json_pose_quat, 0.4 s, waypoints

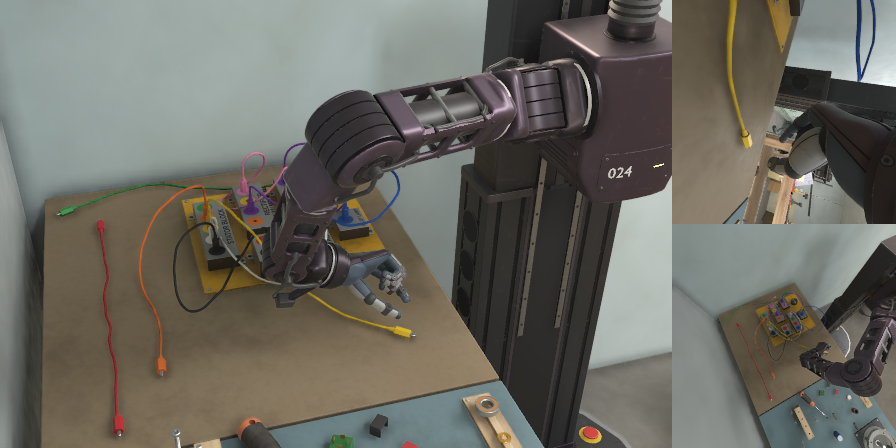R 80 -340 56, 51 60 -62, -75 66 3, 14, tips 13 21 104, 13 58 105, 5 36 62, -8 34 55, -18 33 50. Base. Camera 978 -711 829, -80 25 -55, 30 95 -1
{"arm": {"position": [0.080, -0.340, 0.056], "rotation": [0.394, -0.363, 0.823, 0.190], "gripper": 0.014, "thumb": [0.013, 0.021, 0.104], "index": [0.013, 0.058, 0.105], "middle": [0.005, 0.036, 0.062], "ring": [-0.008, 0.034, 0.055], "little": [-0.018, 0.033, 0.050]}, "base": [0.000, 0.000, 0.000]}

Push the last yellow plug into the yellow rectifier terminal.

{"arm": {"position": [0.077, -0.338, 0.051], "rotation": [0.394, -0.361, 0.824, 0.188], "gripper": 0.013, "thumb": [0.013, 0.021, 0.105], "little": [-0.018, 0.033, 0.049]}}
